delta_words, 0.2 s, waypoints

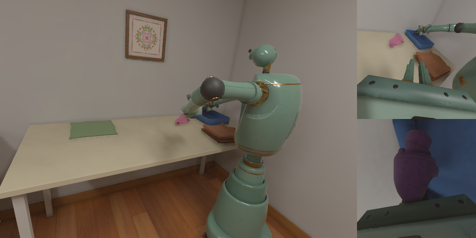R 317 474 1865, -40 58 70, 29 81 -51, 11. L 143 315 1142, 26 29 92, 96 -15 -23, 13. Base. Camera 564, 3 31 95, 99 -11 0

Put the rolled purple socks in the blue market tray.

R left 6 down 12 away 11 tipaway 0 close 3 L right 0
